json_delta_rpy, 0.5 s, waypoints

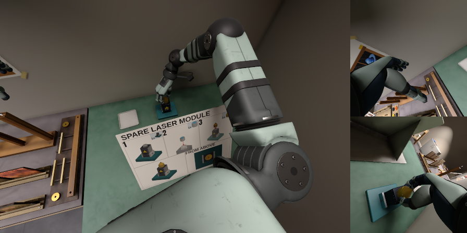R 510 -192 111, -1 1 -100, -30 95 1, 24, tips 13 22 104, 20 59 105, 5 57 105, -8 34 53. L 525 212 425, 0 0 -100, -100 0 0, 81, tips 13 10 103, 18 -89 104, 3 -89 105, -11 -90 102. Base. Head -29 60. Camera 114 -33 685, 43 -24 -87, -48 -88 0

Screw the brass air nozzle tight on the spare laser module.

{"right": {"position": {"x": -2.7, "y": 1.4, "z": 0.4}, "rotation": {"roll": -1.0, "pitch": -0.1, "yaw": -66.1}, "grip": 0.10, "thumb": {"thumb_x": 2.5, "thumb_y": 17.6, "thumb_z": -4.8}, "index": {"index_x": -1.0, "index_y": -9.0, "index_z": -1.9}, "middle": {"middle_x": 0.0, "middle_y": -6.1, "middle_z": -2.1}, "ring": {"ring_x": 0.0, "ring_y": 0.0, "ring_z": -3.0}}, "left": {"position": {"x": -0.9, "y": -0.4, "z": 0.4}}}
